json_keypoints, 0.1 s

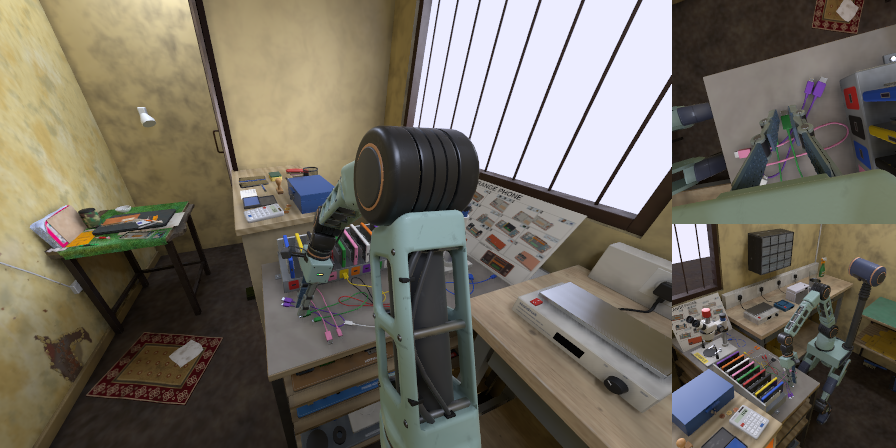R 480 57 864, 0 31 -95, 100 3 0, 20. Base. Camera 6 106 1391, 83 -27 -48, -31 -95 0
{"arm": {"points": [480.5, 19.3, 977.8, 459.8, 56.1, 863.7, 499.9, 57.3, 863.9]}, "base": [0.0, 0.0, 0.000]}

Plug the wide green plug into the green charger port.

{"arm": {"points": [479.5, 20.4, 963.1, 458.4, 56.1, 848.7, 498.5, 57.5, 848.8]}, "base": [0.3, 0.0, 0.001]}
